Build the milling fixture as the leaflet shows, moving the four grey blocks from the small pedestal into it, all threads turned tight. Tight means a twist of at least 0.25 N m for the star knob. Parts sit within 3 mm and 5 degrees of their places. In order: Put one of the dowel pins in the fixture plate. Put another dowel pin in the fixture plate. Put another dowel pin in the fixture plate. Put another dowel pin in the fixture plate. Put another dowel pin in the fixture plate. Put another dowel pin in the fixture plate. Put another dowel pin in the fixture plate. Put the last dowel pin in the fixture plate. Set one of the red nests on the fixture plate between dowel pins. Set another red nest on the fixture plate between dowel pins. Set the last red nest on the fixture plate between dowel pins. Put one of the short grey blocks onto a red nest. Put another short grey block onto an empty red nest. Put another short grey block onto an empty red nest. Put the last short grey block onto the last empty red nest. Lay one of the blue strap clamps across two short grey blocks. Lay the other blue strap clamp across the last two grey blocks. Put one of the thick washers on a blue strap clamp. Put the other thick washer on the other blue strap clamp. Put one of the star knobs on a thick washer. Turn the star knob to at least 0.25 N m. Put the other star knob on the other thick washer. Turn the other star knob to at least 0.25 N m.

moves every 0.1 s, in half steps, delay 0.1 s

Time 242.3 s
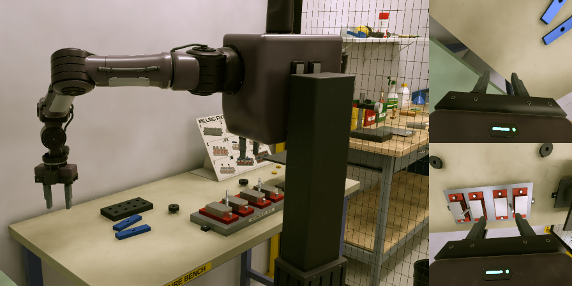C514 R535604638500600500568500573066e603511653 L384631550501600500598499482048e422522499

R526430532500504500500e531434480 L462558450500544502500
R545458555498508500500e545464477 L470548461500538502500
R559482575498510500500 L478534471500530502500
R565496586500512500500 L486522480500520502500e498522511
R567500589500512498500 L492514487500512502500
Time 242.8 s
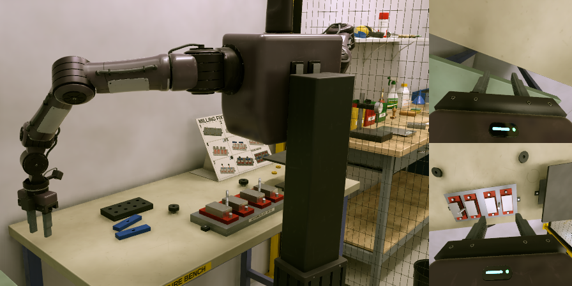C514 R548594657499600500574501567066e618504647 L376644540500600500587500451048e422527502

R565500588500512500500 L496508489500506500500
R564500584502512500500
R559504576502512500500e519502490
R553510567502510500500e506504497
R543516555502508500500e498508502
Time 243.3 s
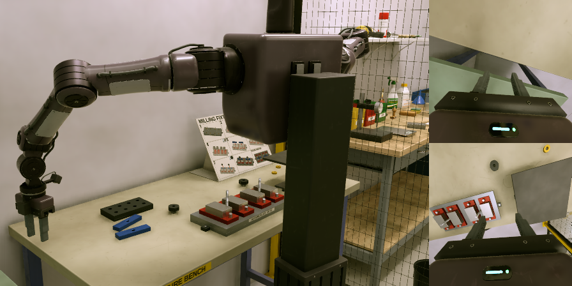C514 R564595678499600500581501559066e626507643 L375645539500600500586500449048e422528503

R534520540500506500500e495512505
R524516528500504500500
R515510517502502500500
R509504506
hold
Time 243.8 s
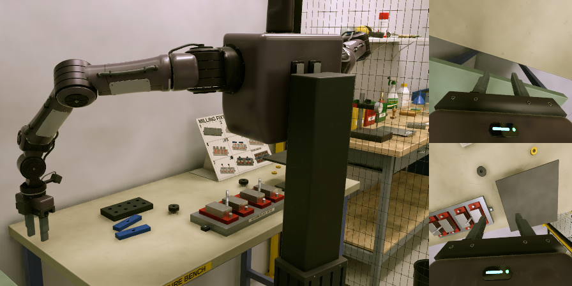C514 R568599684500600500582500557066e627509644 L375645540500600500586500449048e422528503

hold
R502500500
R502500500
B501497500
B503489500
B505478501
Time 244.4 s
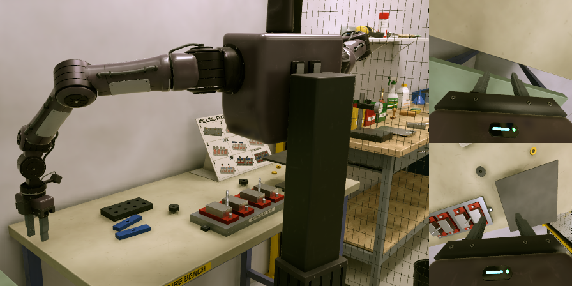C514 R568599685500600500582500557066e628509645 L375645540500600500586500449048e423528504

B508467501
B510459500
B512451500
B513446501
B514442501
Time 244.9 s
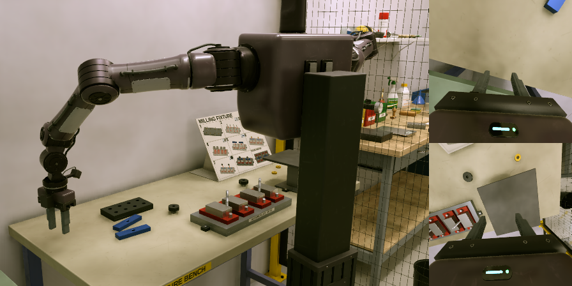C514 R585599704500600500582500557066e644509663 L393645559500600500586500449048e439528522

B515440501
B515440501
B514442501
B513445501
B512450501
